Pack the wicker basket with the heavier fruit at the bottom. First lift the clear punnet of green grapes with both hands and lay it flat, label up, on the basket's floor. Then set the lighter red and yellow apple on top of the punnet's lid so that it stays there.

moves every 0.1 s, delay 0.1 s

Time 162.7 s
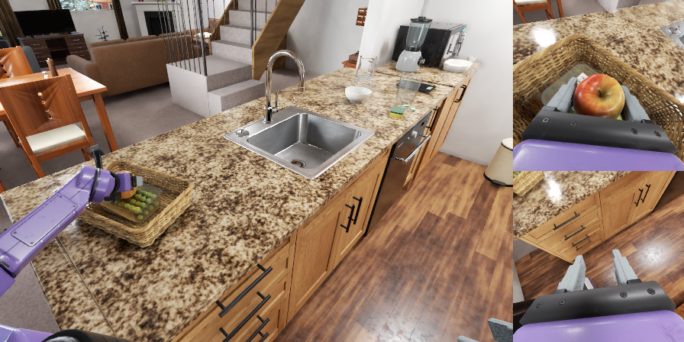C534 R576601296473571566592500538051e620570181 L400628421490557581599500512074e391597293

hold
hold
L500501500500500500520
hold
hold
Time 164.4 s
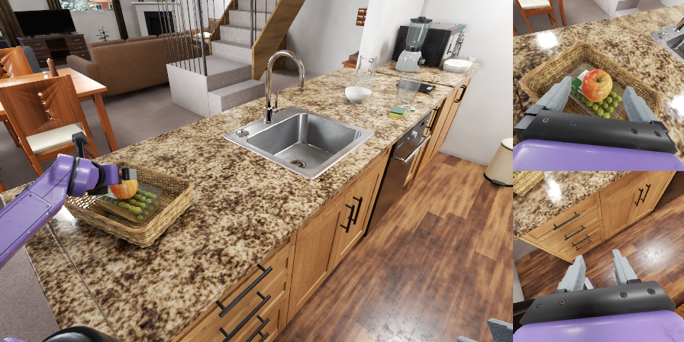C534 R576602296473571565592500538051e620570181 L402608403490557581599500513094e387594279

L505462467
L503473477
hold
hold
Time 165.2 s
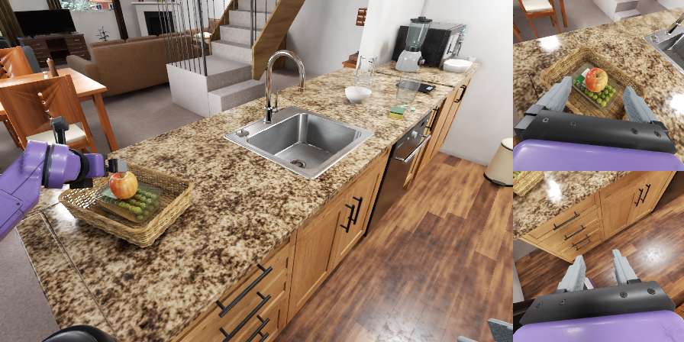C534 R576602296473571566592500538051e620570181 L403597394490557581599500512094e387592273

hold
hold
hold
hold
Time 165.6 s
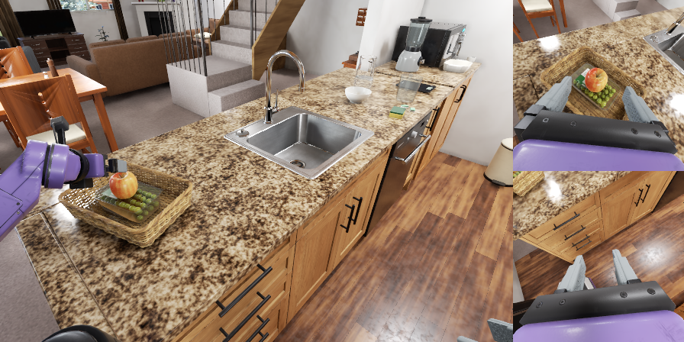C534 R576602296473571566592500538051e620570181 L403597394490557581599500512094e387592273

done
